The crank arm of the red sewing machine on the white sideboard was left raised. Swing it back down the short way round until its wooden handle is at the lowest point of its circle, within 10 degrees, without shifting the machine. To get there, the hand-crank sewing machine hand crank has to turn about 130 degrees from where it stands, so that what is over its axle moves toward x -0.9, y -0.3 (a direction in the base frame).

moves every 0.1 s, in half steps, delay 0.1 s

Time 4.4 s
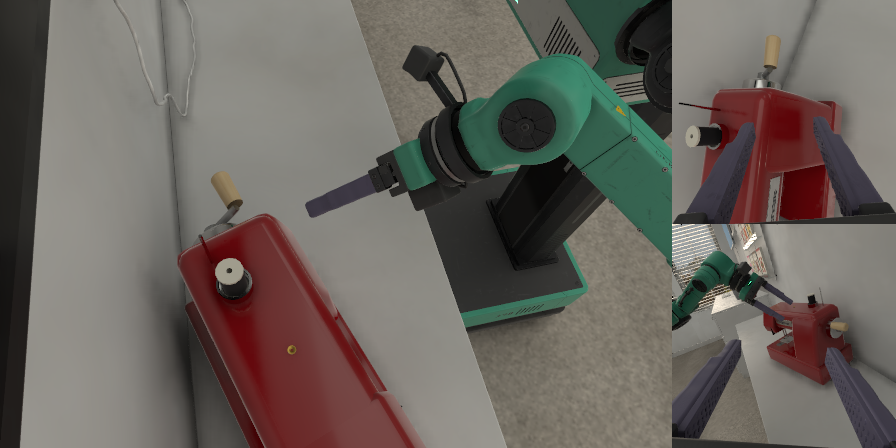C561 R513597420489507401408537513080e577636487 L502615324436576509565547560055e603596286

L486498515493498496500e456504501
L486498515491498496500
L484500521489498493497
L469500531484496490500e382560542
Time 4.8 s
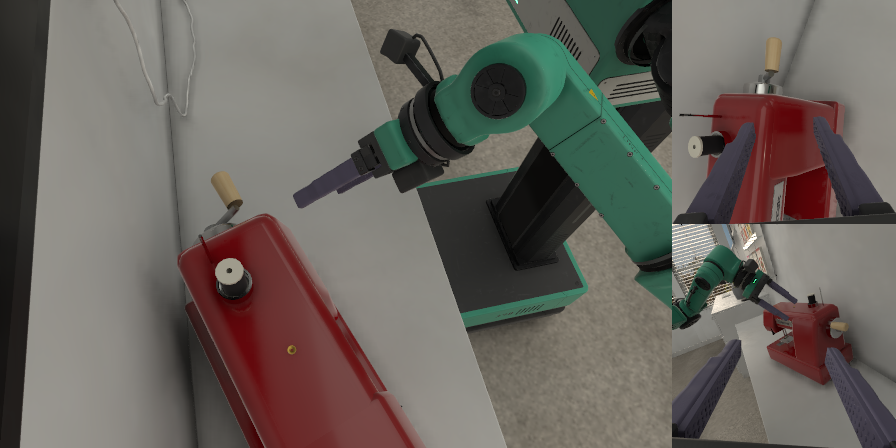C561 R513597419489507401408537513080e577636487 L498615328440580502566548557055e591601288

L455500544475494483500e350556567
L447502554472492482496e352526584
L446502556470492482493e374496587
L447504552468492481500
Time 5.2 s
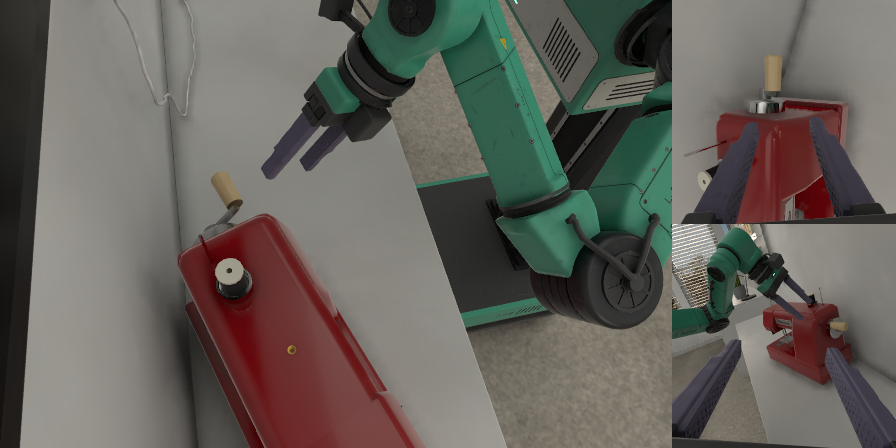C561 R513597420489507401408537513080e576636488 L487616338451586485570549552045e561607304

L446506548469492484500e417458580
L451512537473494485500e441458567
L459518522478494488497
L471522509486496492500
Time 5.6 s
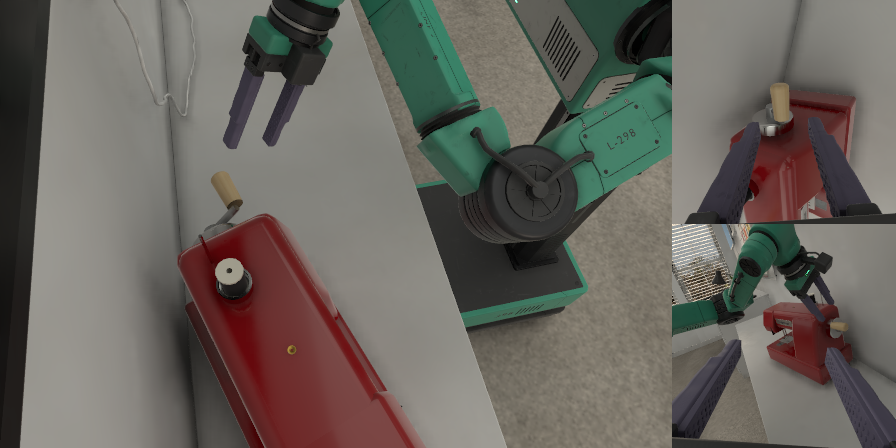C561 R513597420489507401408537513080e577636487 L476620347464586463574550545042e546599320

L482522499489498495500
L493514496
L499504498500500500500
hold
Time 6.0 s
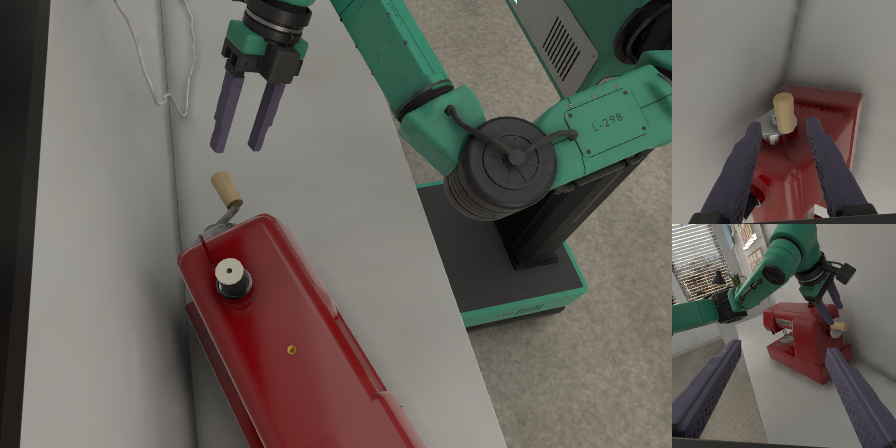C561 R513597420489507401408537513080e577636487 L474622346466585460575550544042e544599323

L502498499
L501502496500500500497
L495522486
L487542478
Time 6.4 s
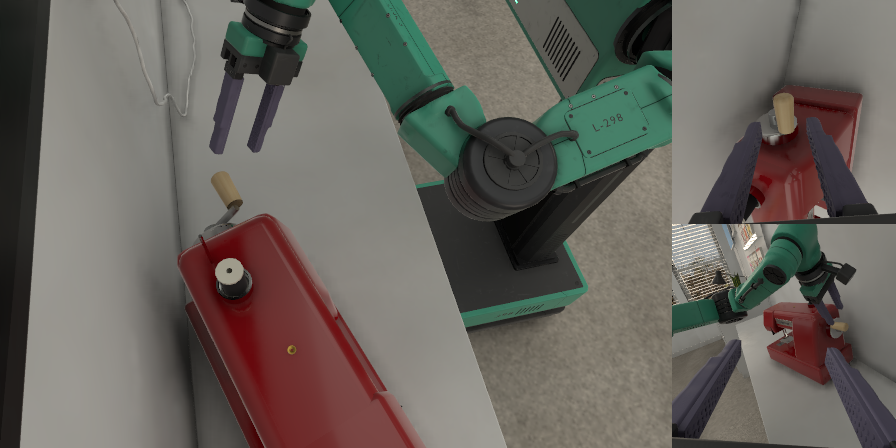C561 R513597420489507401408537513080e577636487 L473624345466585460575550544040e545599323

L482554473500502500497
L481556470
L484548475502500501497
L488536482501500502500e504506493
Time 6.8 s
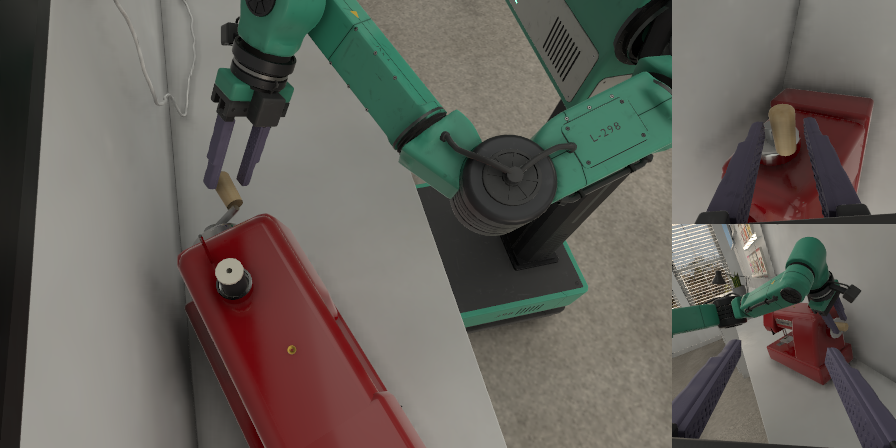C561 R513597420489507401408537513080e577636487 L468637339467586461575549544034e546604321

L493522488499500502497
L496510493
L501504498500502500497
L502500499
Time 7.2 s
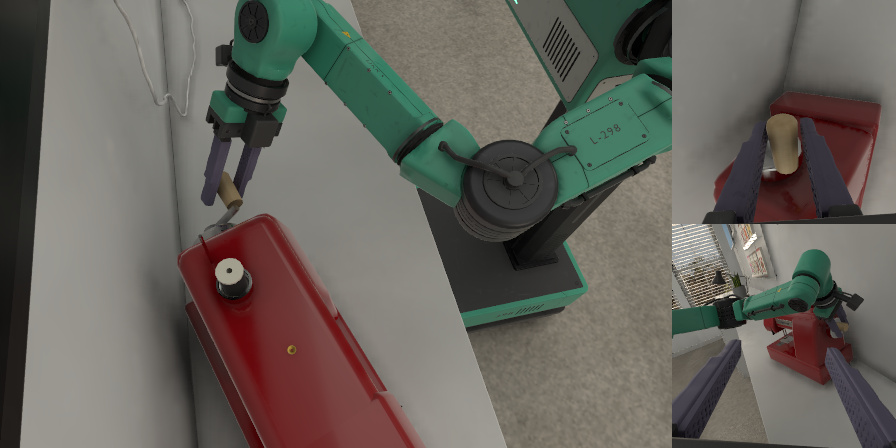C561 R513597420489507401408537513080e577636487 L467639338466585460575550543028e547604320

L502498499500500500497
hold
L502498499502500501497
hold
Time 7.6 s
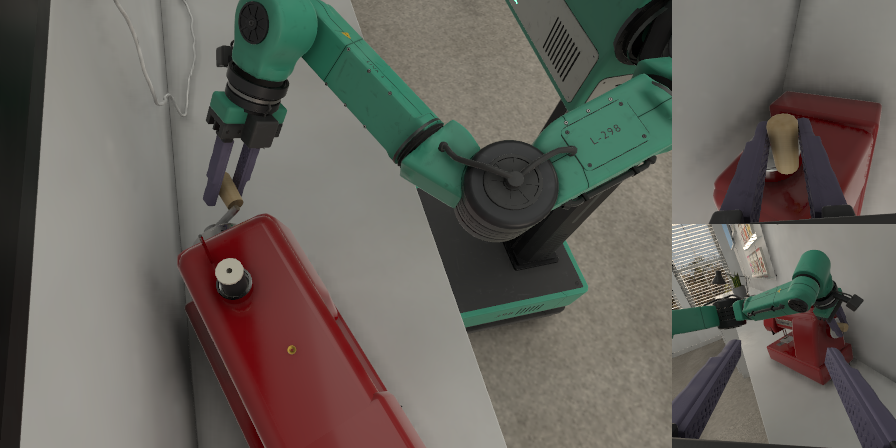C561 R513597420489507401408537513080e577636487 L467639338466586461575550543025e547604320

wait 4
L505496497
hold
hold
hold
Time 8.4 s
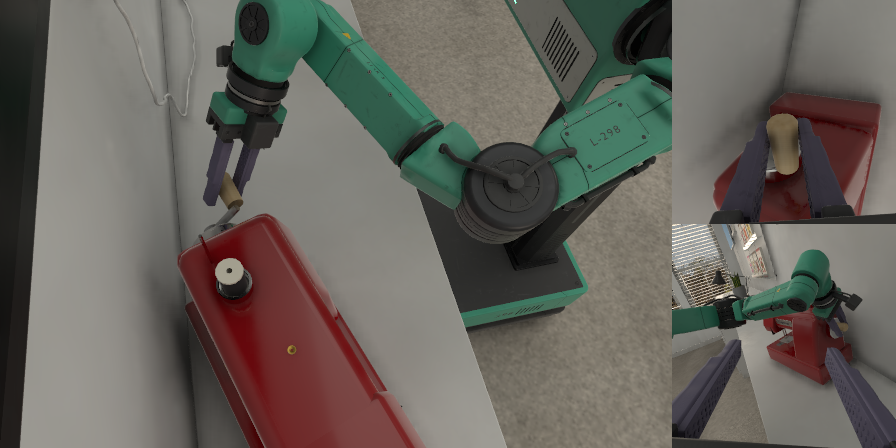C561 R513597420489507401408537513080e577636487 L467639338466586461576549543025e547604320

L508502500
L514512504
L517524505
L515534504
L512544503
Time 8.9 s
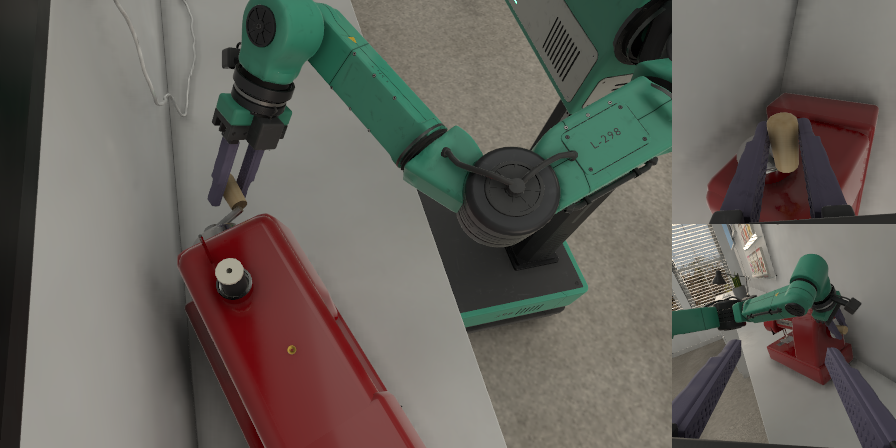C561 R513597420489507401408537512080e577636487 L469642339465585461575551543025e549607319

L504546499
L499548496501500498500
L492544492
L485546488
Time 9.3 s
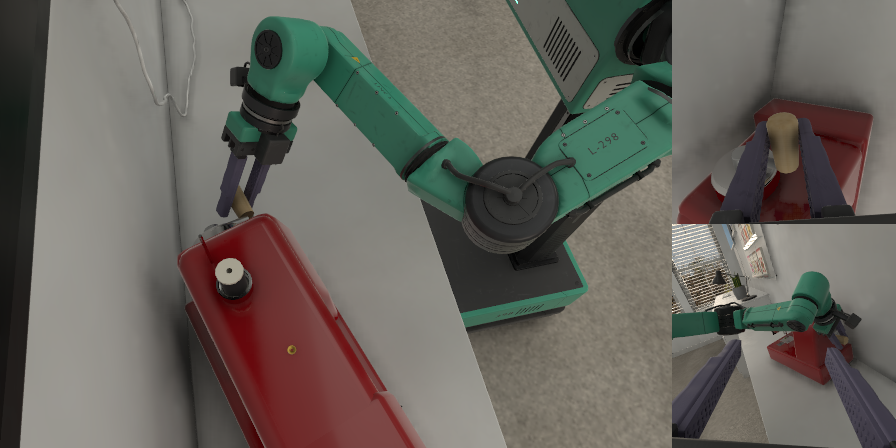C561 R513597420489507401408537513080e577636487 L469651339465585460575551543025e550611319

L479542484
L473536483
L472530480e487494517
L472522482
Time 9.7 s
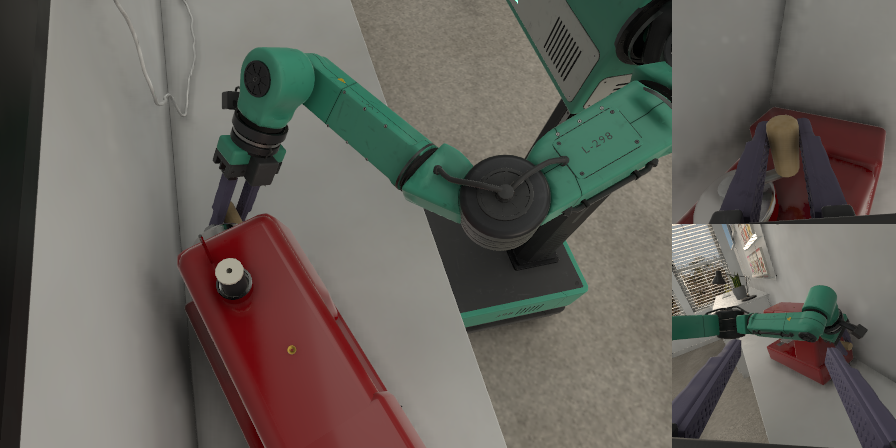C561 R513597420489507401408537513080e577636487 L464659336465585460575551543025e548611322

L473516483
L479508486
L484502490
L491500494500500500508
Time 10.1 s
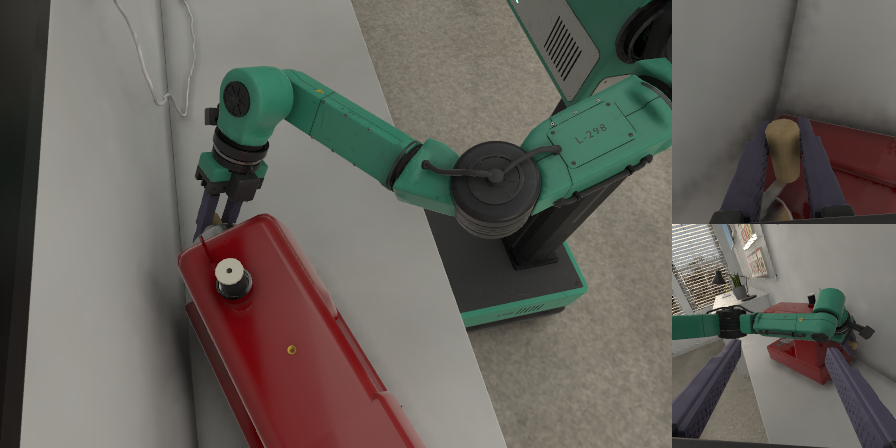C561 R513597420489507401408537513080e577636487 L459662333466585460575550543025e547611325

hold
hold
hold
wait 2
L502498501500500500519
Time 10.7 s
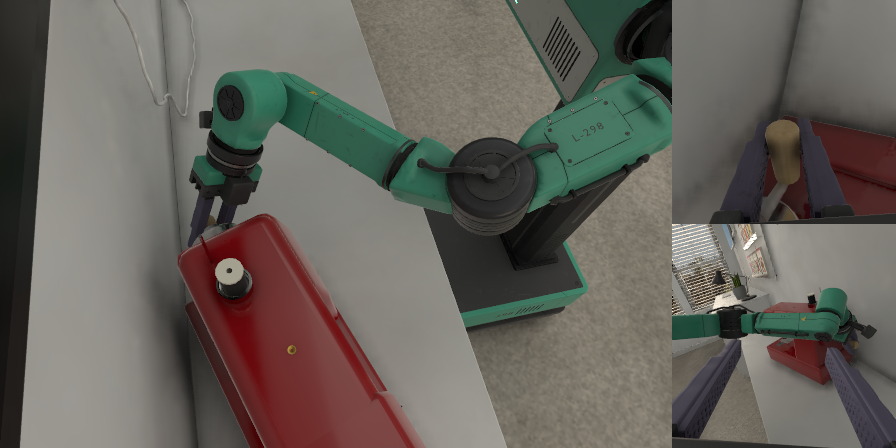C561 R513597420489507401408537513080e577636487 L458662332466585460575550543025e546610326

hold
hold
L502498499
L507488504500500500504
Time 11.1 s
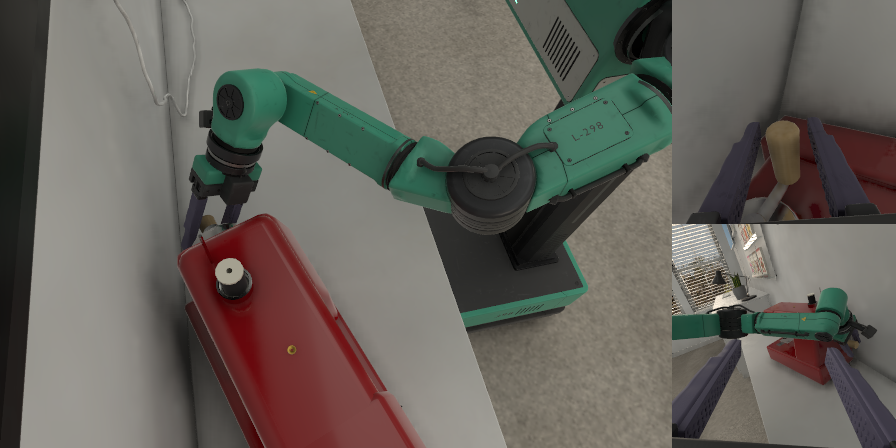C561 R513597420489507401408537513080e577636487 L458662332466585460575550543044e546610326

L515468512
L523444524500500500508
L528426536
L529418547500500500512e489474503
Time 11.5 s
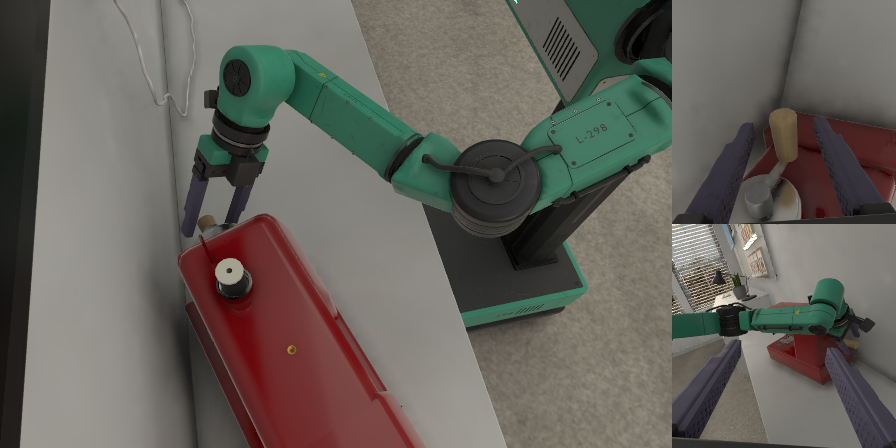C561 R513597420489507401408537512080e577636487 L462651338465585460575550543056e546608324

L526416552e484468512
L521422555501498498512e481468526
L515430555
L510444550
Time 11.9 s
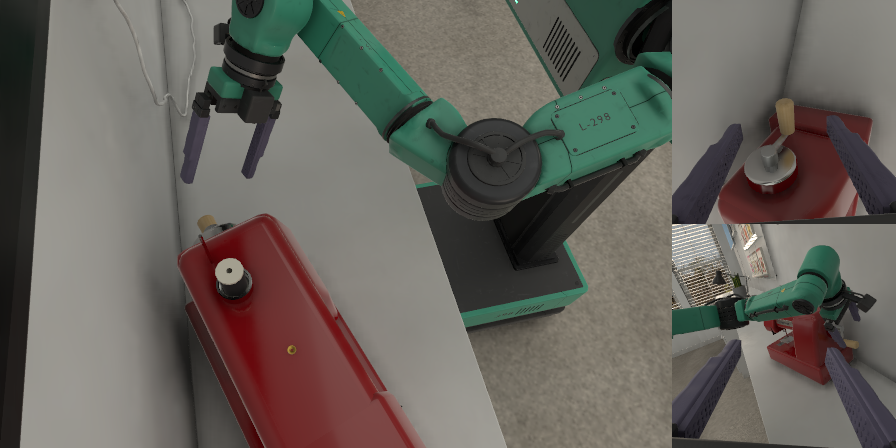C561 R513597420489507401408537513080e577636487 L466633351466585460575550543080e543602328

L507462535
L505478520
L502490507
hold
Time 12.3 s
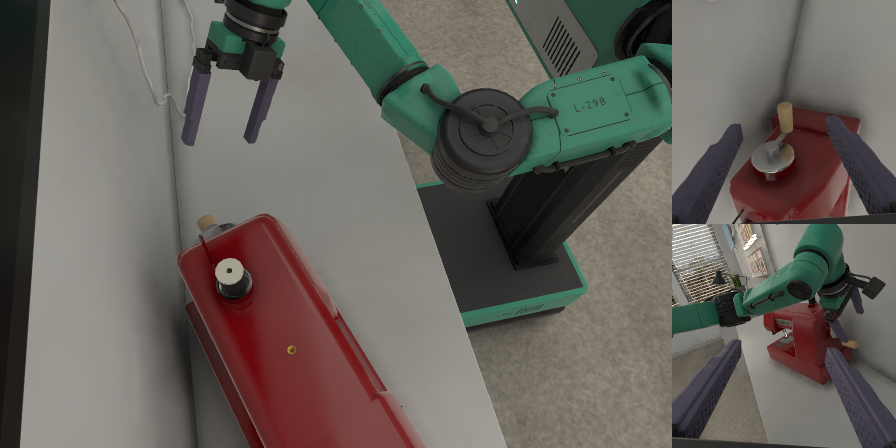C561 R513597420489507401408537513080e577636487 L467629355466585460575550543080e541599333

hold
hold
hold
hold
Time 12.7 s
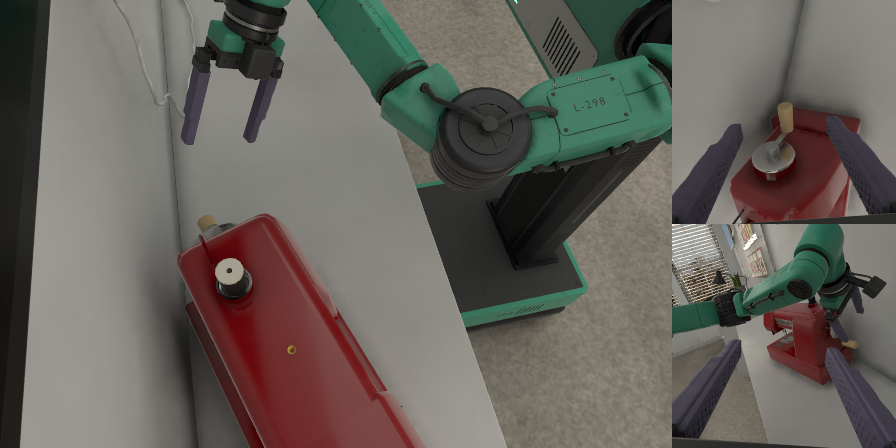C561 R513597420489507401408537513080e577636487 L467629355466585460575550543080e541599333

hold
hold
hold
hold
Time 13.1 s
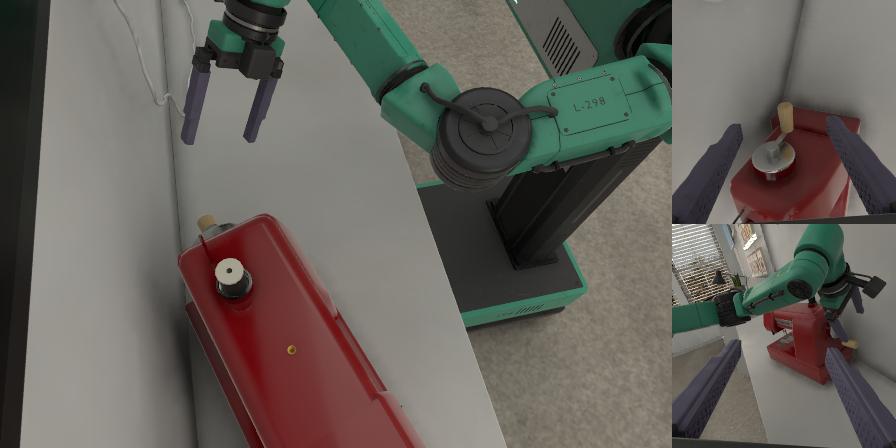C561 R513597420489507401408537513080e577636487 L467629355466585460575550543080e541599333

done
